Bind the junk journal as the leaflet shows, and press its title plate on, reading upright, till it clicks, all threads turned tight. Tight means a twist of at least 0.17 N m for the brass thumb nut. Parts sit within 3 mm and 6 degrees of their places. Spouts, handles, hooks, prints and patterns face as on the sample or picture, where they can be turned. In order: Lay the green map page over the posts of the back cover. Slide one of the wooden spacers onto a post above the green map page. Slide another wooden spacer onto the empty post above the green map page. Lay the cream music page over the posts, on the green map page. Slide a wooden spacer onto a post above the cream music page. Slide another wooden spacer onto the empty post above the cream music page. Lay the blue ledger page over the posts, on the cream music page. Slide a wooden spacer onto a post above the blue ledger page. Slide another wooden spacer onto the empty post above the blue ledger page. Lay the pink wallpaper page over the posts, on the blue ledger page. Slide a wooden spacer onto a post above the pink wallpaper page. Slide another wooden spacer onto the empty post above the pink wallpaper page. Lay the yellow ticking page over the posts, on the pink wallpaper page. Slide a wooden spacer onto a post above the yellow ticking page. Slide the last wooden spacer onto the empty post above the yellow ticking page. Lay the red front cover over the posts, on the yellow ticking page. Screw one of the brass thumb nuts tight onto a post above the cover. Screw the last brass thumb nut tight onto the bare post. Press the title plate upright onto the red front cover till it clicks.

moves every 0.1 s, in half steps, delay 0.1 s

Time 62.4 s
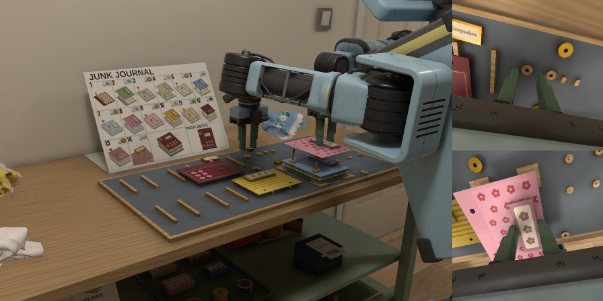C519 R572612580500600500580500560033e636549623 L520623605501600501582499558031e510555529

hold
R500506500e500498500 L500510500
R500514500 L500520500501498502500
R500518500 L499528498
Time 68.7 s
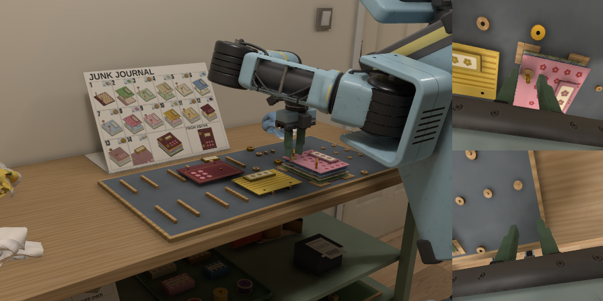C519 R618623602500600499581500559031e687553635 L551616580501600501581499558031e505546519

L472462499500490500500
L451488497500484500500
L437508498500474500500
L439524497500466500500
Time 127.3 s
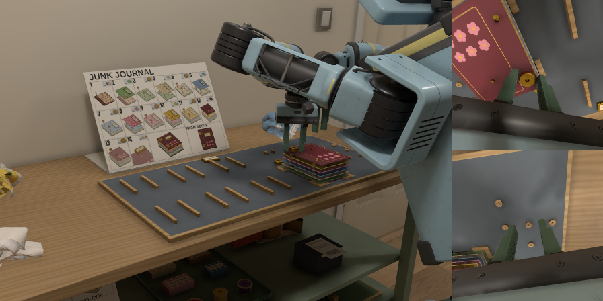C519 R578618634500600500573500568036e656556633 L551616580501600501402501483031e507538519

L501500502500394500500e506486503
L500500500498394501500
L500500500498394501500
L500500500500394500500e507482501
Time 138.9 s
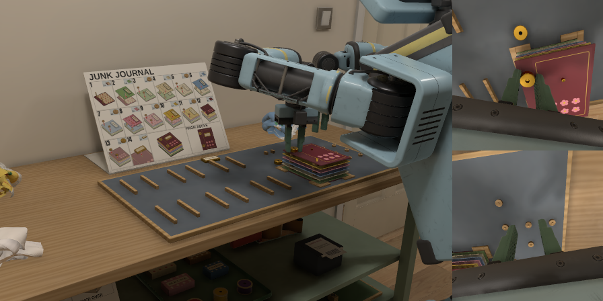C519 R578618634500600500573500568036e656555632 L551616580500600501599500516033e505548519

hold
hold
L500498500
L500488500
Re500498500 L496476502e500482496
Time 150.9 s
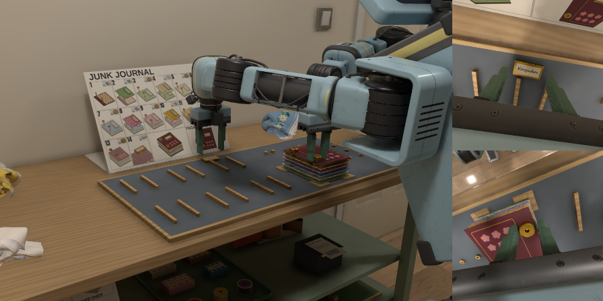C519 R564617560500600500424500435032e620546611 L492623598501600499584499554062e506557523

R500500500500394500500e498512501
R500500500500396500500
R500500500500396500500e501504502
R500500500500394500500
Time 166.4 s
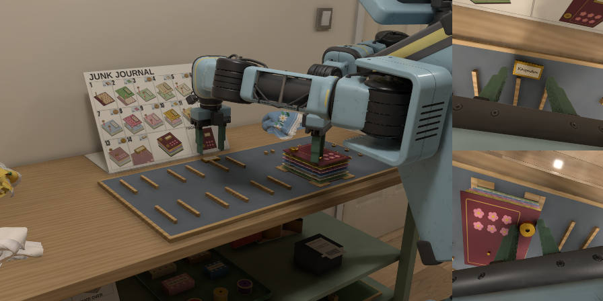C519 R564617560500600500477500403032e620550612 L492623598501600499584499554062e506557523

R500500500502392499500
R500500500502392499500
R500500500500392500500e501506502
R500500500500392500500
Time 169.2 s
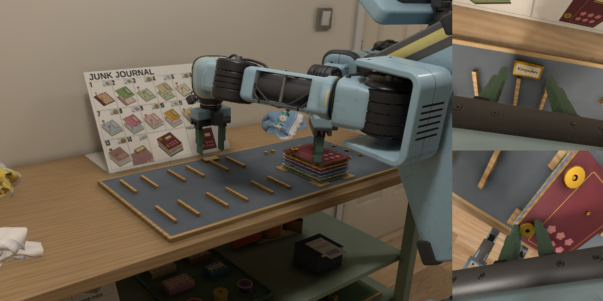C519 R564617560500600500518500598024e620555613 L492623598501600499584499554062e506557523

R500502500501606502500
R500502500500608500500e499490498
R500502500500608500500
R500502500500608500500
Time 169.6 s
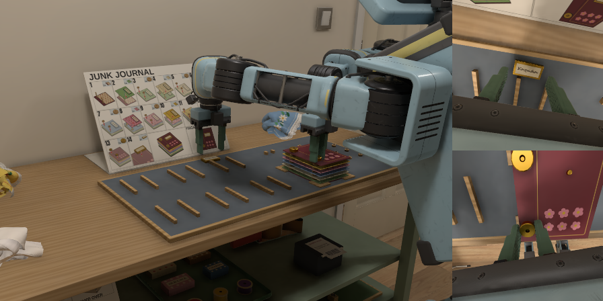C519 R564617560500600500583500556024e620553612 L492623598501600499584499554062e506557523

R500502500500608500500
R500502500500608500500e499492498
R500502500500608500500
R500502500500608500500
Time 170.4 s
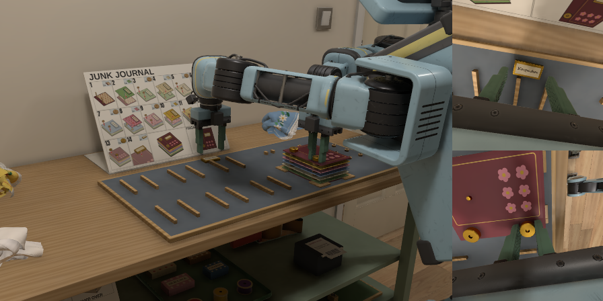C519 R564618560500600500551500414024e620551612 L492623598501600499584499554062e506557523

R498502501501608502500
R498502501500608500500
R500502500500608500500e498490496
R500502500501608502500
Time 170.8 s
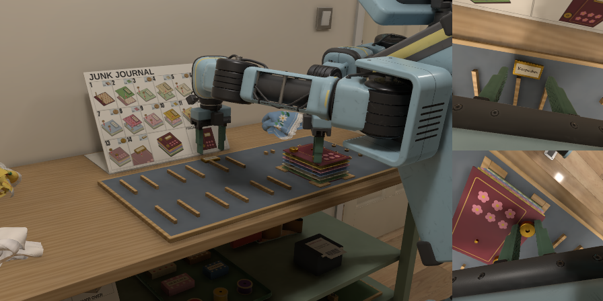C519 R564618560500600500472500404024e620550612 L492623598501600499584499554062e506558523

R500502500501608502500
R500502500500608500500e502486499
R500502500500608500500
R500500500500608500500
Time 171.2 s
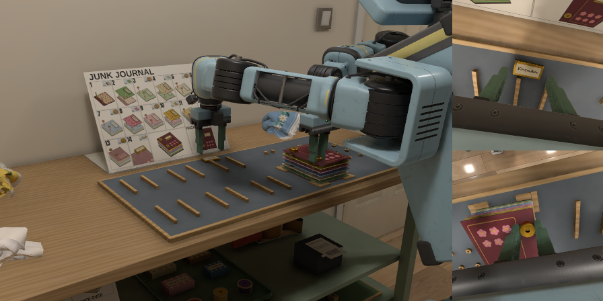C519 R564618560500600500411500455024e620547611 L492623598501600499584499554062e506557523

R500500500500608500500
R500500500500604500500e500486496
R500500500500584500500
R500500500500562500500
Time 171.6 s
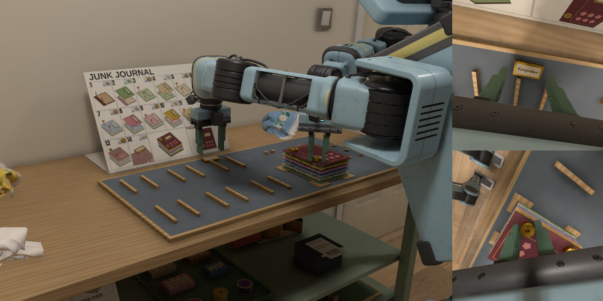C519 R564618560500600500405500531024e620545610 L492624598501600499584499554062e506558523

R500500500500534500500
hold
hold
R500500500500500500510
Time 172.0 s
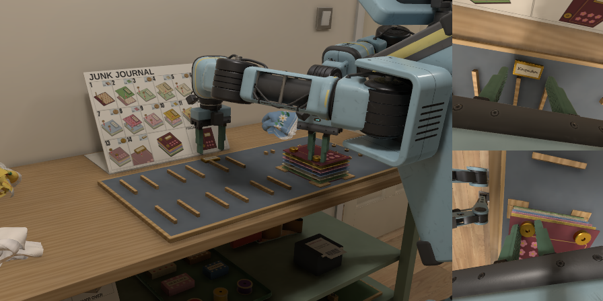C519 R564618560500600500414500550024e620544610 L492623598501600499584499554062e506558523

R500500500500500500508
hold
hold
R500500500500496500500
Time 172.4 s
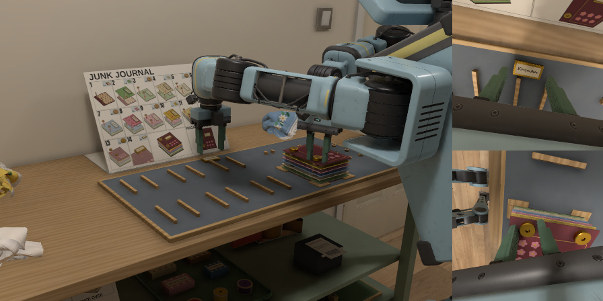C519 R564618560500600500414500550032e620545610 L492623598501600499584499554062e506557523

R500500500500476500500
R500500500500452500500
R500500500500426500500e501504502
R500500500500404500500
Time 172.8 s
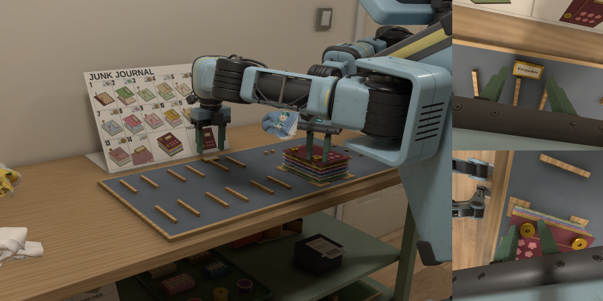C519 R564618560500600500404500527032e620546611 L492623598501600499584499554062e506557523

R500498500500394500500
R498500501500392500500e502508504
R498500501500392500500
R500500500500392500500
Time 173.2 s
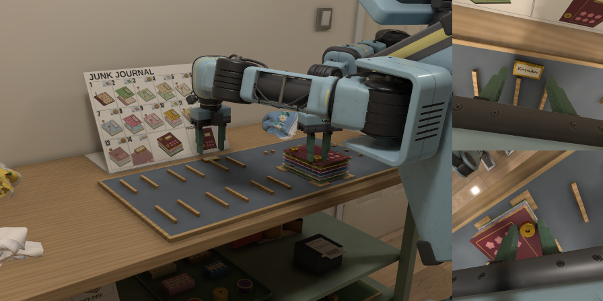C519 R564617560500600500414500450032e620548611 L492623598501600499584499554062e506557523

R500500500500392500500e502508504
R500500500500392500500
R500500500502392499500
R500500500500392500500e501506502
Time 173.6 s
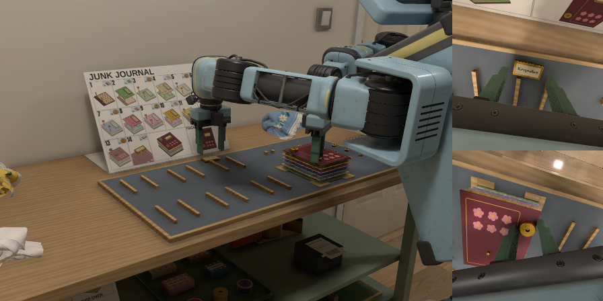C519 R564617560500600500478500403032e620550612 L492623598501600499584499554062e506558523

R500500500500392500500
R500500500500394500500
R501502497500394500500e497510499
R500500500500392500500
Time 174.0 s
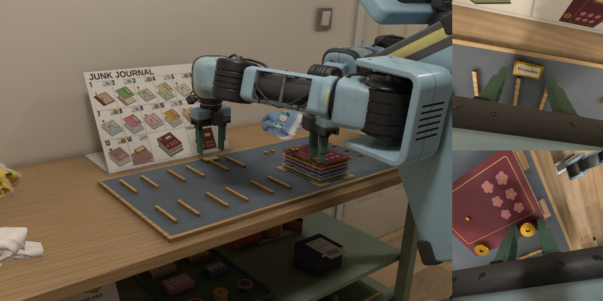C519 R564618560500600500555500417032e620552612 L492623598501600499584499554062e506558523

R500500500502392499500e500502500
R500500500500392500500
R500500500500392500500
R501500502500392500500e501504502
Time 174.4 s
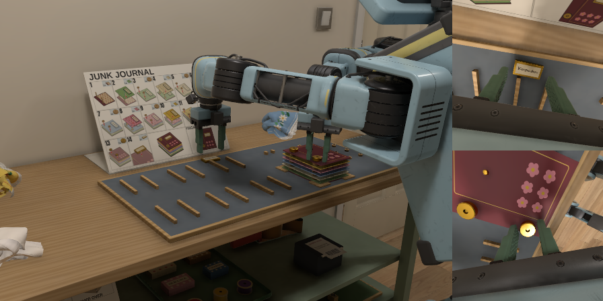C519 R564618560500600500599500484032e620554612 L492623598501600499584499554062e506557523

R502500499500392500500
R502500499500392500500e500502500
R500500500500392500500
R500500500500392500500
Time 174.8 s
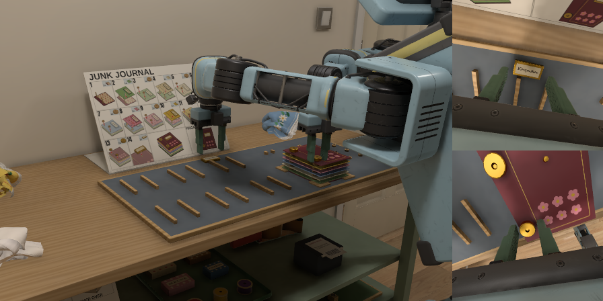C519 R564617560500600500579500561032e620554612 L492623598501600499584499554062e506557523

R500502500500392500500e500500500
R500500500500396500500
R500500500500416500500
R500500500500440500500
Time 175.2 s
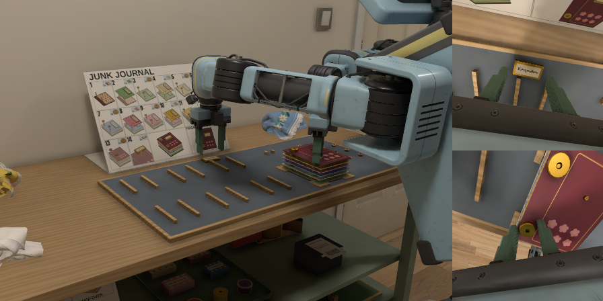C519 R564618560500600500513500599032e620555613 L492623598501600499584499554062e506557523

R498500501500466500500
hold
R500500500
R500500500500500500468
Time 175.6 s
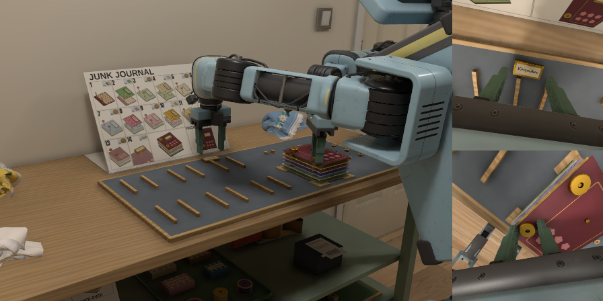C519 R564618560500600500492500600032e620556612 L492623598501600499584499554062e506557523

hold
hold
hold
R500500500500506500500
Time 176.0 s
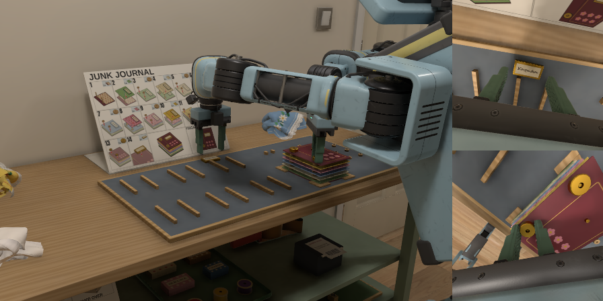C519 R564618560500600500492500600024e620556612 L492623598501600499584499554062e506557523

R500500500500526500500
R500500500500552500500e500496500
R500502500500578500500
R500502500501598502500e500494500
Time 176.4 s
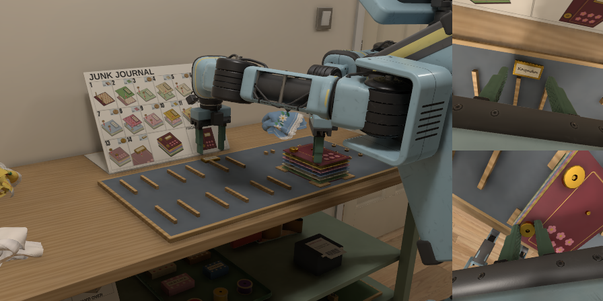C519 R564618560500600500520500598024e620555612 L492623598501600499584499554062e506557523

R500502500501608502500
R500502500500610500500e499492498
R500502500500610500500
R500502500500610500500
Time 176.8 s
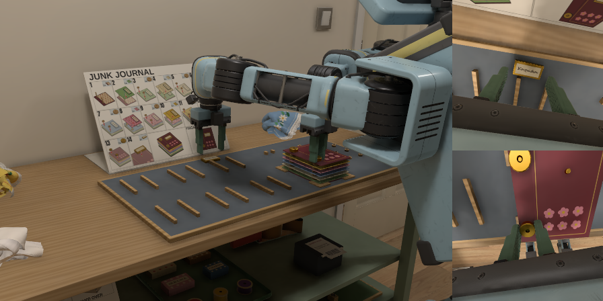C519 R564618560500600500585500553024e620554612 L492623598501600499584499554062e506557523

R500502500500610500500e500498500
R499502498500610500500
R499502498500610500500e499492498
R500502500499610503500
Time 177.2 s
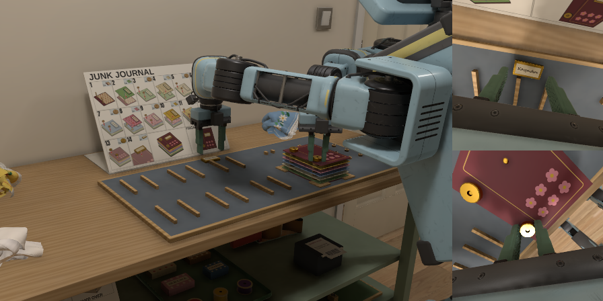C519 R564618560500600500596500473024e620553612 L492623598501600499584499554062e506557523

R500502500501610502500
R498502501500610500500e499492498
R498502501500610500500
R498502501500610500500 L500502500
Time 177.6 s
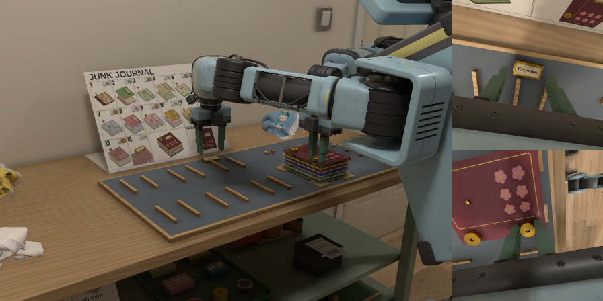C519 R564618560500600500545500411024e620551612 L492623598501600499584499554062e506557523

R498502501500610500500 L498510501
R498502501500610500500e498490496 L498520501
R498502501501610502500 L499526503
R498502501501610502500 L499526503
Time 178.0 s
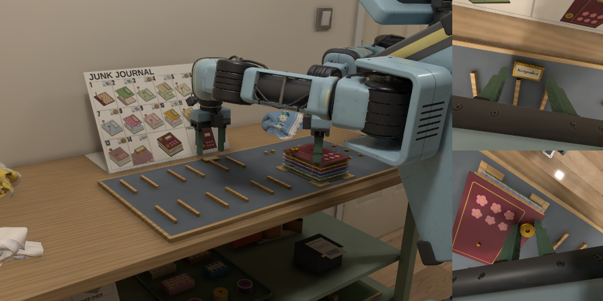C519 R564618560500600500465500406024e620550612 L492626598501600499584499554062e506559524

R498502501500612500500e503490501 L500522500
R498500501498610501500 L500516500500500500460
R500500500500592500500 L500508500500500500460
R502500499500568500500 L500502500500500500460
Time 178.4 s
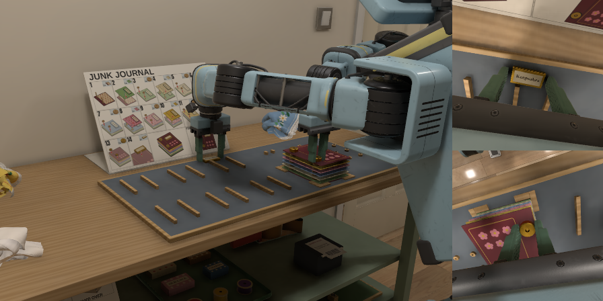C519 R564618560500600500408500460024e620548611 L492631598501600499584500554052e507561524

R500500500500538500500 L500500500502500499490
L500500500500500500490
R500500500500504500500 L500500500500500500490
hold
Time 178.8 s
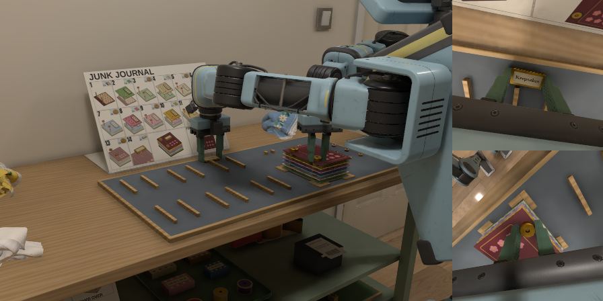C519 R564618560500600500402500481024e620548611 L492631598501600499584499554051e507561524

hold
hold
R500500500500502500512
hold
hold
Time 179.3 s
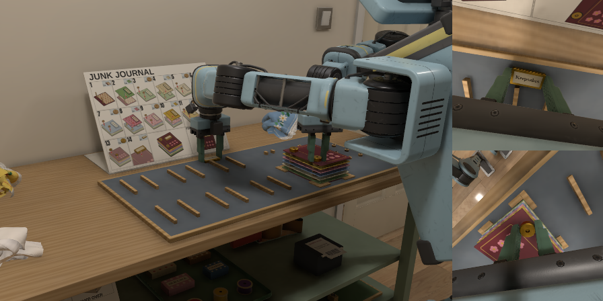C519 R564618560500600500402500482035e620548611 L492630598501600499584499554051e507561524

hold
R500494500 L500494500
R501482502 L502482499
R509466509 L512466498
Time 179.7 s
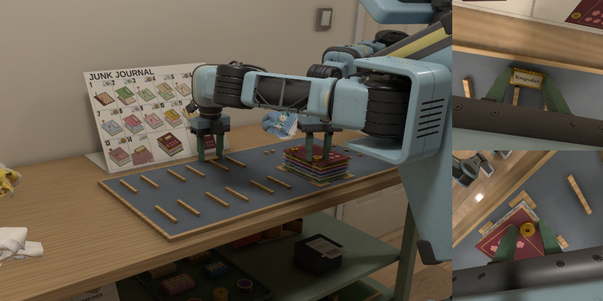C519 R564616560500600500402500483036e620547611 L492629598501600499584499554051e506560524

R525452521 L533452493
R548452538e553462535 L558450489
R565460553 L583460485500498500500
R576470561500500500540 L598470483
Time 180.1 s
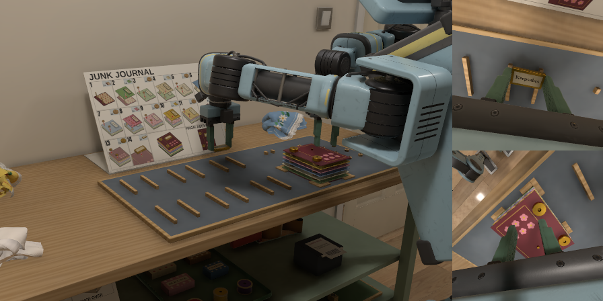C519 R573606568500600500402500483036e631541619 L504619596501600500584499555051e504554519

R578478564500498500540 L601478481499498498500e498472492
R579484566500498500540 L601482481499496498500
R581484565499500498540e603492539 L601482481
R581484565501500497539 L602482483500498500500
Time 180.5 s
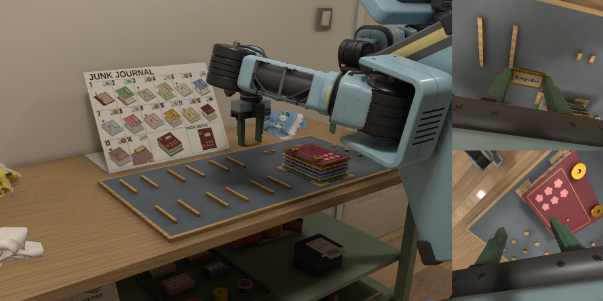C519 R591602582499600500402499482086e653539629 L526614592501600500583499556051e504548518

R579484566 L604482482500498500500
R576486564 L602482483
R570490558 L601484481500498500500e522480527
R556496545500498500500 L597488481e525478530
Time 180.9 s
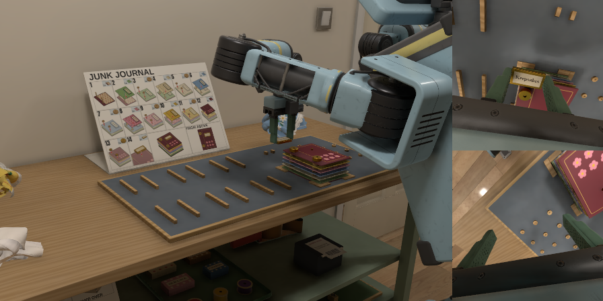C519 R607599596500600500402500482110e675540633 L549611588501600500582500558051e508544523

R536504528 L589492484501498497500
R518508516 L568502488
L539510492
L519512497500500500500
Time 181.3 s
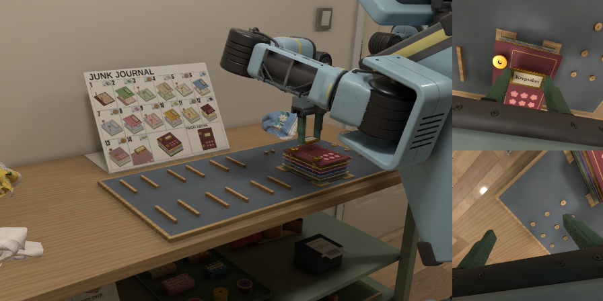C519 R612600600500600500402500481110e683542634 L564611585502600500581499558051e512543528

L508506498
L502502499
hold
hold
hold
